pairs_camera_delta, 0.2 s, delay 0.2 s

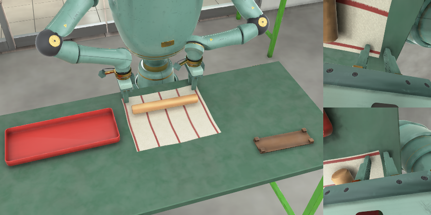R -156 -44 1593, 0 71 70, -28 -67 69, 31. L 136 -104 1652, 0 71 71, -27 -68 68, 33. Base. Camera 1104, 0 -71 -70

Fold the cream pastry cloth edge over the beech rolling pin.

R: position x=+3 y=+8 z=-6 rotation rx=+0.3 ry=-0.3 rz=+0.3 grip=-22 | L: position x=+3 y=+9 z=-5 rotation rx=+0.7 ry=-0.5 rz=-0.1 grip=-24
